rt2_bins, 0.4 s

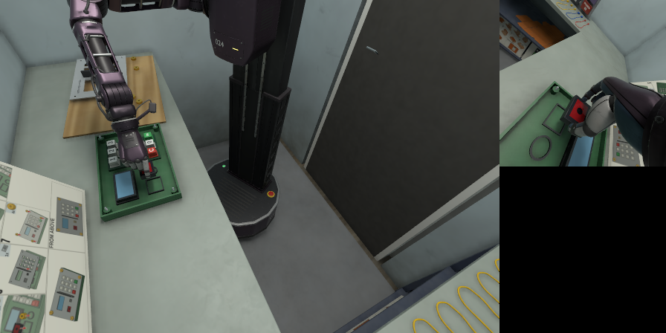R 519 14 953, 0 0 -100, 52 85 0, 30, tips 12 10 104, 13 67 105, 6 38 52, -8 36 47, -18 35 43. Base. Camera 731 473 1501, -56 -32 -77, -57 82 7

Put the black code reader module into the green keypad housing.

0 126 131 87 128 128 128 209 128 128 128 128 128 128 128 128 128 128 128 128 128 128 128 128 128 128
